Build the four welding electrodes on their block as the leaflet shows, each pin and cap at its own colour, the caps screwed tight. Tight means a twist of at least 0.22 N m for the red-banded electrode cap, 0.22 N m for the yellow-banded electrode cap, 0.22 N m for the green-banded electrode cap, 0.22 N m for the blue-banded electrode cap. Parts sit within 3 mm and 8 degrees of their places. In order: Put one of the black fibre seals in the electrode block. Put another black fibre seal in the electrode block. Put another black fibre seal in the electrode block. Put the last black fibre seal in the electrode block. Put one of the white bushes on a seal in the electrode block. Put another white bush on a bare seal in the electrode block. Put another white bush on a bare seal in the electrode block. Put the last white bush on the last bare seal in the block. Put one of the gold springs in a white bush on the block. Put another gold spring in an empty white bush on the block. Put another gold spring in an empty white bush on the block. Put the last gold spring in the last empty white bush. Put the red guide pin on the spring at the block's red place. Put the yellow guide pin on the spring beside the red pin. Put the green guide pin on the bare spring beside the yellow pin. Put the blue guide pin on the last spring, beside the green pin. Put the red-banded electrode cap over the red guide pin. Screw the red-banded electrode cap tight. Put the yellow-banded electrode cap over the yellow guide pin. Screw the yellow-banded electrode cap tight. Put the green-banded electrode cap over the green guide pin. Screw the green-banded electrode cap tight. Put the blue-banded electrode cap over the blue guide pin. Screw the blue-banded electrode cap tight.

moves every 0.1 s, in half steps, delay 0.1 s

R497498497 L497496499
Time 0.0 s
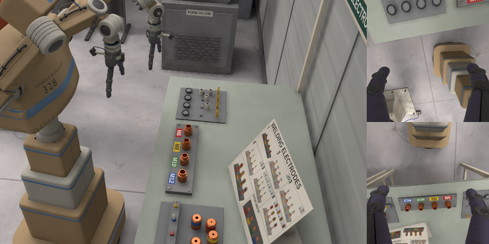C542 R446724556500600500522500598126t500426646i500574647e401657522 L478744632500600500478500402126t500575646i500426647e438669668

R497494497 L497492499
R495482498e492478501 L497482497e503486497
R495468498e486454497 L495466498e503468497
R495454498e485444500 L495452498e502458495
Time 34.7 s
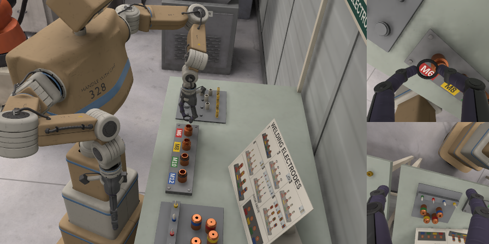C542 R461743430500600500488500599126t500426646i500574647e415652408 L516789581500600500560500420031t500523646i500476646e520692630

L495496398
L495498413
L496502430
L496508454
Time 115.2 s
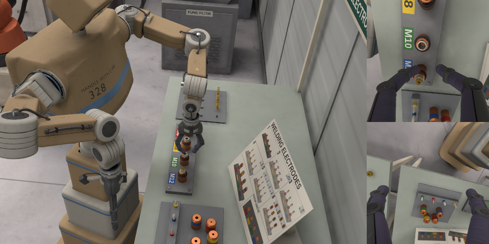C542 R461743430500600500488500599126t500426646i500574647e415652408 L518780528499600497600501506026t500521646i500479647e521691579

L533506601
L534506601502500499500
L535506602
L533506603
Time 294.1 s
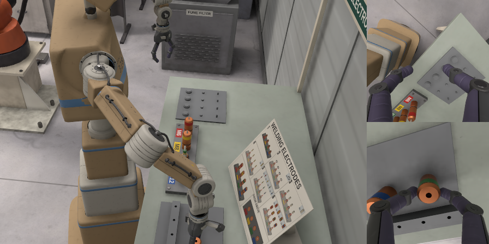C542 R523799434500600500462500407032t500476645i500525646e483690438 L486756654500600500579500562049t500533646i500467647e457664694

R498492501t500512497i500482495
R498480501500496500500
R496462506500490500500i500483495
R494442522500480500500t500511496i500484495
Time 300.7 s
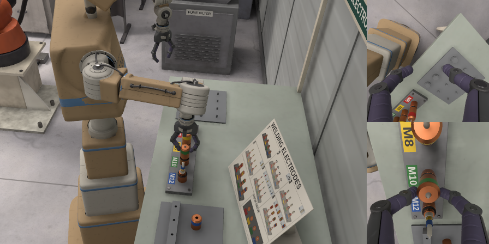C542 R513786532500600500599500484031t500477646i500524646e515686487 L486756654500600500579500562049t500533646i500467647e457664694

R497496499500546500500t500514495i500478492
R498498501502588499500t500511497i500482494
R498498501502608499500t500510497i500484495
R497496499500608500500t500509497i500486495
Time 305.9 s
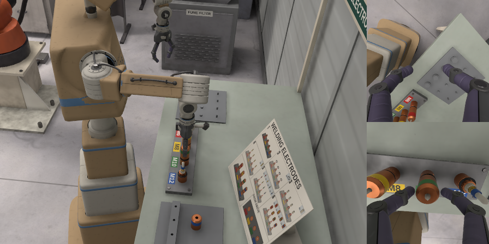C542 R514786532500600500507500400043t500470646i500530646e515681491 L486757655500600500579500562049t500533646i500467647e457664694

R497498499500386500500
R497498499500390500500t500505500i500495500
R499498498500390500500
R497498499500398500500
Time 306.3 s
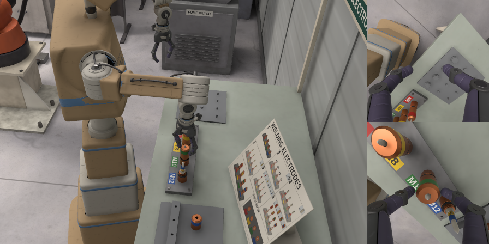C542 R514786532500600500572500431043t500470646i500530646e515680492 L486756654500600500579500562049t500533646i500467647e457664694

R497496499500436500500i500497500
R497498499501478502500t500510497i500485495
R498498496t500518493i500473489
Rt500519493i500472488
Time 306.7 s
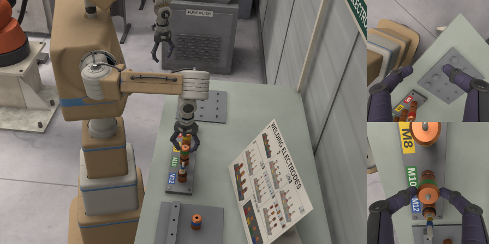C542 R514786532500600500599500483035t500474646i500526647e515678493 L486756655500600500579500562049t500533646i500467647e457664694

R497496499500508500500t500517494i500475491
R497496499499546498500t500516495i500476492
R497496499501588497500t500515495i500477492
R498498496502608499500i500478492
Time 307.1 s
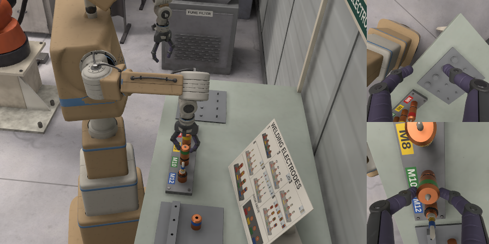C542 R514786532500600500595500470031t500476645i500524646e515679492 L486757655500600500579500562049t500533646i500467647e457664694

R498498496500612500500t500513496i500480493
R497496499500612500500t500512496i500481494
R497498499500612500500i500482494
R497498499500610500500t500511497i500483495
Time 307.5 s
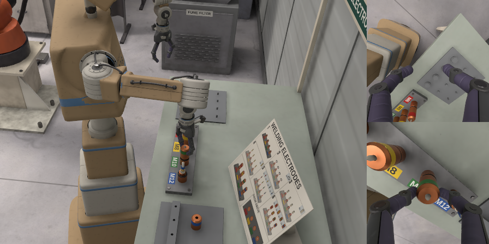C542 R514786532500600500542500409031t500476645i500524646e515684489 L486756655500600500579500562049t500533646i500467647e457664694

R497498497500612500500i500484495
R497498497500610500500t500510497e498512496
R497498499500612500500i500485495
R497498499499610498500t500510497i500486496
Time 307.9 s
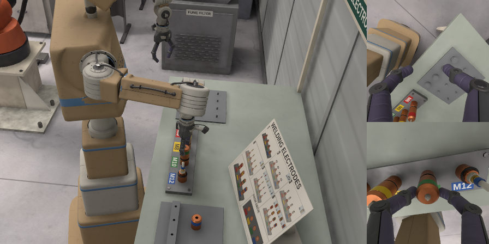C542 R514786532500600500471500404031t500476646i500524646e515687487 L486756655500600500579500562049t500533646i500467647e457664694

R497498499500610500500
R497498499500612500500i500487496
R497498499500610500500t500509497
R497498499500612500500e498512501
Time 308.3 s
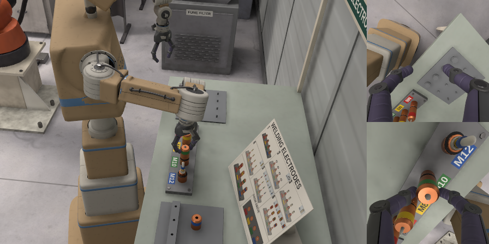C542 R514786532500600500410500457032t500476646i500524646e514691486 L486756655500600500579500562049t500533646i500467647e457664694

R497498499500612500500e502496504
R497498499500610500500
R497498499500610500500e499504498
R497498499500612500500e501496502
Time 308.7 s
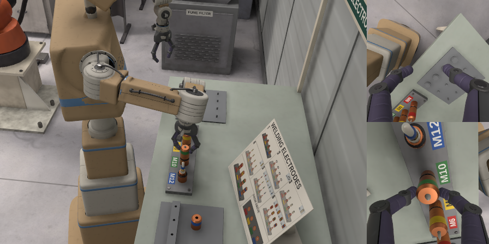C542 R514786532500600500407500537032t500475646i500524646e514692485 L486756655500600500579500562049t500533646i500467647e457664694

R497498499500612500500t500511497i500486496
R497498499500612500500e499506498
R499498498500610500500e502496504
R497498499500612500500
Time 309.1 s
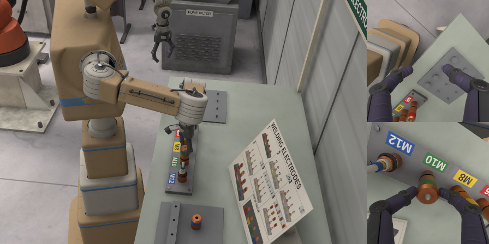C542 R514786532500600500476500597032t500476645i500524646e514693485 L486757655500600500579500562049t500533646i500467647e457664694

R497498499500612500500e499504498
R497498499500612500500e502496504
R497498499500610500500t500509497i500486496e501496502
R497498499500612500500
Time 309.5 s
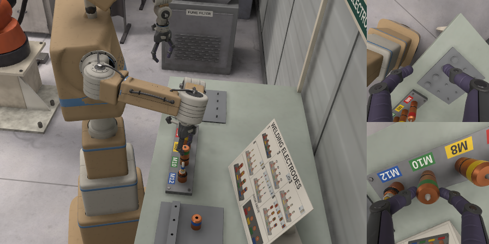C542 R514786532500600500556500583032t500476646i500524646e514692485 L486757654500600500579500562049t500533646i500467647e457664694

R497498499502594499500t500507498i500490497
R497498499501520497500t500502499i500497499
R497498499500438500500t500499500i500501500e504488509
R499498498500398500500t500497500i500503500
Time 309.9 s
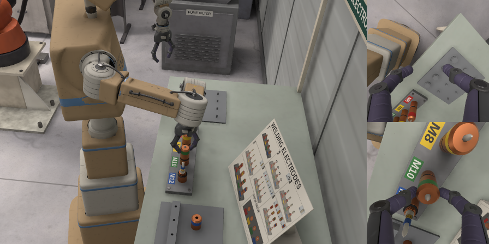C542 R514786532500600500593500537032t500476646i500524646e513694484 L486757655500600500579500562049t500533646i500467647e457664694

R499496498500388500500t500496500i500504500
R497496499500390500500t500497500
R497498497500388500500e504482509
R499498498500388500500
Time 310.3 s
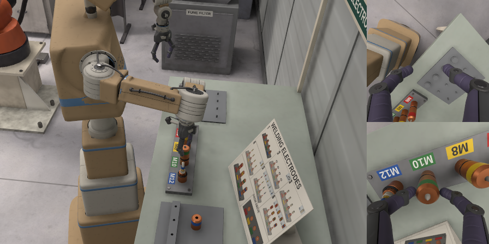C542 R514786532500600500533500594040t500471646i500528646e514691486 L486756655500600500579500562049t500533646i500467647e457664694

R499498498500388500500t500499500i500501500
R497498499500388500500e504480514
R497496499500388500500
R497496499500388500500
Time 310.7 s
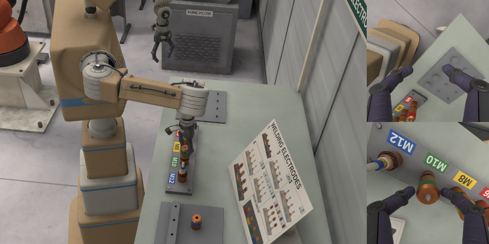C542 R514787532500600500453500588043t500470646i500529646e515687488 L486756655500600500579500562049t500533646i500467647e457664694

R497498497500388500500
R497498499500388500500
R499498498500390500500e503482516
R499498498500388500500e501492506 Le502500499
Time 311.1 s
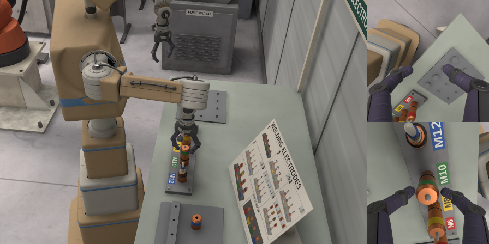C542 R514786532500600500403500524043t500470646i500530646e515683490 L486756655500600500579500562049t500533646i500467647e457664694

R497496499500390500500
R497496499500390500500
R497498499500390500500e499502498 Le504504498
R497498497502390499500
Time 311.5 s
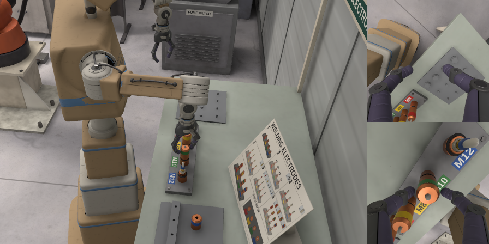C542 R514786532500600499418499443043t500470646i500530646e515681492 L486756655500600500579500562049t500533646i500467647e457664694

R498498496500390500500e500506496 Le502500499
R499498498500390500500
R497498499500390500500
R497496499500390500500e500502500 Le502500499
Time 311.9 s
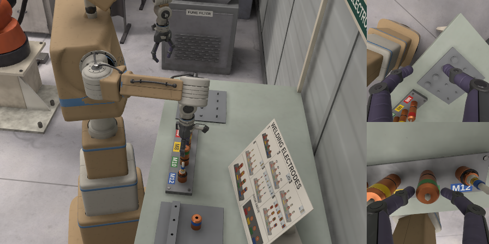C542 R514786532500600500486500401043t500470646i500530646e515682491 L486756655500600500579500562049t500533646i500467647e457664694

R497498499500390500500
R498498496500392500500e500504496 Le502500499
R499498498500390500500t500504500i500495500
R497498499500388500500
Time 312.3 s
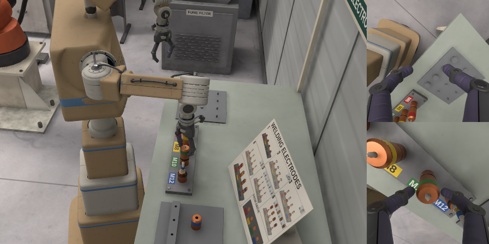C542 R514786532500600499556500417043t500470646i500530646e515682491 L486756655500600500579500562049t500533646i500467647e457664694

R497498499500398500500
R497498499501434502500t500502500i500497500
R499496498501478502500t500510497i500484495
R499498498502496499500t500519494i500472489
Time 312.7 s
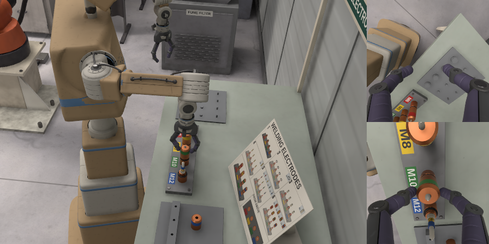C542 R514786532500600500598500482036t500474646i500526647e515680492 L486756655500600500579500562049t500533646i500467647e457664694

Rt500521492i500468486
Rt500519493i500472489
R497496499500508500500t500517494i500474490
R497496499500548500500t500516495i500476492
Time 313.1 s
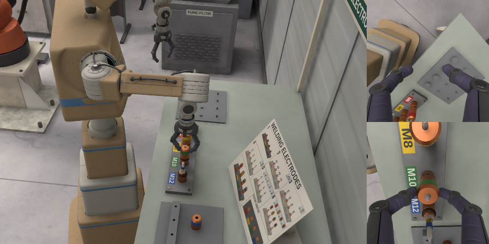C542 R514787532500600500599500484032t500476645i500524646e515680492 L486756655500600500579500562049t500533646i500467647e457664694

R497496499500588500500t500515495i500477492
R497496499500608500500i500478492
R497498499500610500500t500514496i500479493
R497498499500614500500t500513496i500480493
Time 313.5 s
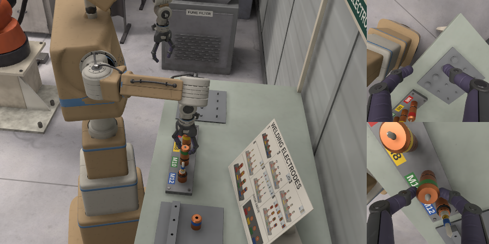C542 R514786532500600500582500443032t500476645i500524646e515682490 L486756655500600500579500562049t500533646i500467647e457664694

R497498499500610500500
R497498499500610500500t500512496i500481494
R497498499499610498500i500482494e498514496
R497498499499610498500
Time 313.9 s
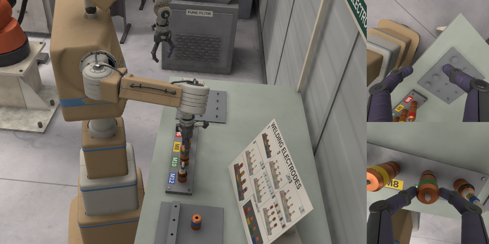C542 R514786532500600500501500400032t500475645i500524646e515687487 L486756655500600500579500562049t500533646i500467647e457664694

R497498499500612500500
R497498497500612500500
R497498499500610500500
R497498499500612500500e498510496
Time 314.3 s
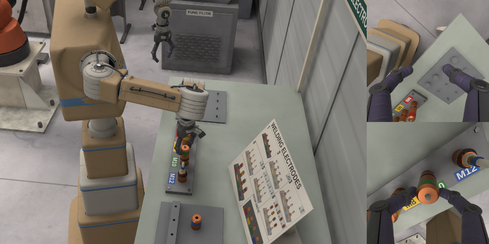C542 R514787532500600500428500431032t500475645i500524646e514690486 L486757655500600500579500562049t500533646i500467647e457664694

R497498499500612500500
R497498499500612500500
R497498499500612500500e501498502
R497498499500610500500
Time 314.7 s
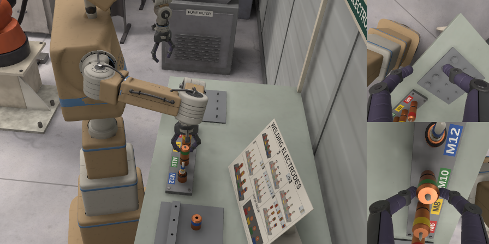C542 R514787532500600500400500498032t500475645i500524646e513693485 L486756655500600500579500562049t500533646i500467647e457664694

R497496499500608500500e501496502
R497498499500612500500e502494504
R497498499500610500500
R497496499500610500500e500502500
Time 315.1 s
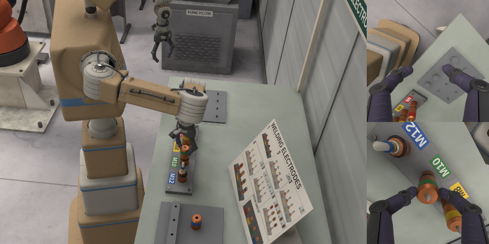C542 R514787532500600500431500573032t500475645i500524646e514692486 L486756655500600500579500562049t500533646i500467647e457664694

R497498499500612500500e501498502
R497498499500610500500
R497498499500610500500e500500500
R497498499500612500500e502494504
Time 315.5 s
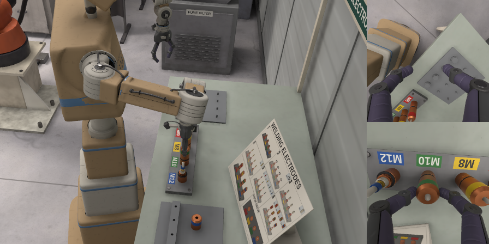C542 R514787532500600500517500599032t500475645i500524646e514693485 L486756655500600500579500562049t500533646i500467647e457664694

R497496499500612500500
R497498499502612499500
R497498497501598497500t500509497i500487496
R497496499499516498500t500503499i500495499e502498504
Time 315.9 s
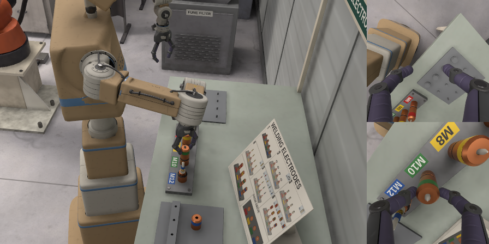C542 R514787532500600500585500552032t500475645i500524646e513694484 L486757655500600500579500562049t500533646i500467647e457664694

R497498499500434500500t500499500i500501500
R497498499500396500500t500496500i500503500
R499498498500390500500t500496500i500504500e504482509
R499496498500390500500
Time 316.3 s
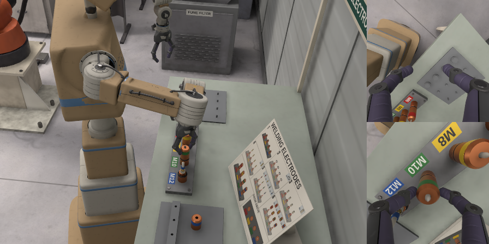C542 R514787532500600500576500565034t500474645i500525646e513693485 L486757655500600500579500562049t500533646i500467647e457664694

R499496498500388500500i500502500
R497498499500388500500
R497498499500388500500t500499500i500501500e504482509
R497498499500388500500i500501500
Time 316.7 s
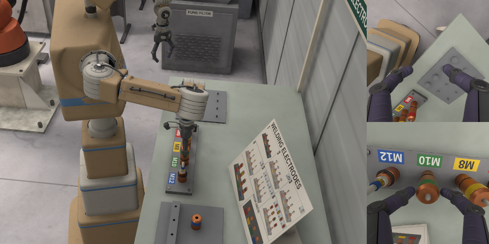C542 R514787532500600500493500600042t500471645i500529646e514690486 L486757655500600500579500562049t500533646i500467647e457664694

R499496498500390500500
R499496498500390500500
R497498497500390500500e503480518
R497498499500390500500
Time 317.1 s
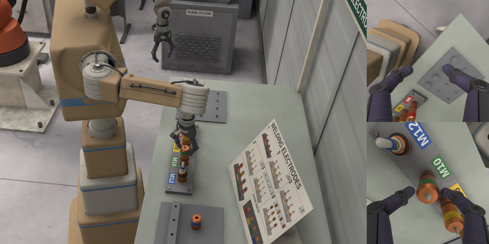C542 R514787532500600500427500569043t500470645i500529646e515686488 L486756655500600500579500562049t500533646i500467647e457664694

R497496499500388500500
R499496498500388500500
R497498499500388500500e502498504 Le502500499
R497498499500390500500
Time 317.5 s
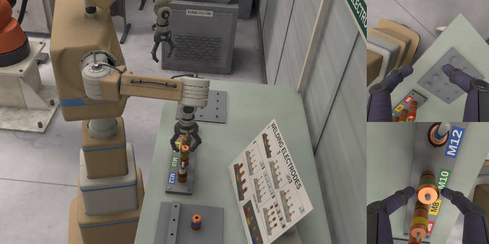C542 R514787532499600500402499482043t500470645i500530646e515682491 L486756655500600500579500562049t500533646i500467647e457664694

R497498497500390500500e499504498 Le502500499
R498498496502388499500
R499498498502390499500
R499498498500386500500e501502502 Le504502498
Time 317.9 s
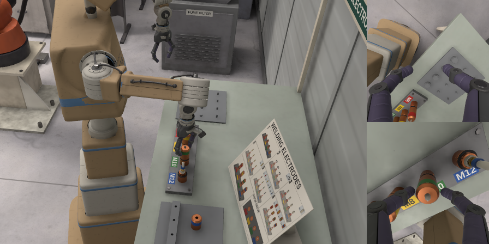C542 R513787532500600500438499422043t500470645i500530646e515682490 L486757655500600500579500562049t500533646i500467647e457664694

R497498499500388500500
R497498499500392500500e499506498 Le502502499
R497496499500388500500
R497498499500388500500
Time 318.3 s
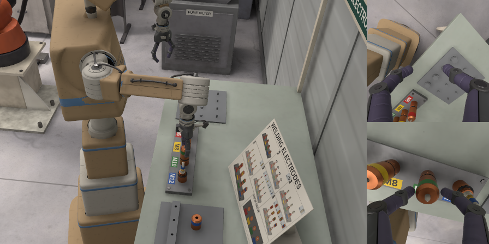C542 R514787532500600500516500401043t500470645i500530646e515682491 L486756655500600500579500562049t500533646i500467647e457664694

R499498498502392499500t500504500i500495500e499502498 Le502500499
R499498498500390500500
R497498497500396500500
R497496499500436500500t500501501i500499500
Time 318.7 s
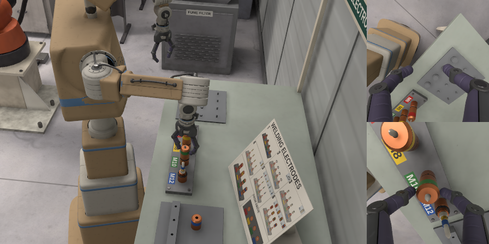C542 R514787532500600500585500447040t500472645i500528646e515681491 L486757655500600500579500562049t500533646i500467647e457664694

R497496499500478500500t500506499i500489497
Rt500515495i500476491
Rt500522491i500467485
R497498499500508500500t500518493i500472489
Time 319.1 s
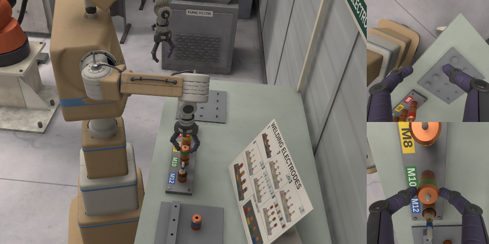C542 R514787532500600500599500483034t500475646i500525646e515680492 L486756655500600500579500562049t500533646i500467647e457664694

R497498499500546500500t500517494i500474490
R497496499502588499500t500516495i500475491
R497496499502608499500t500515495i500476491
R497498499500610500500i500476492
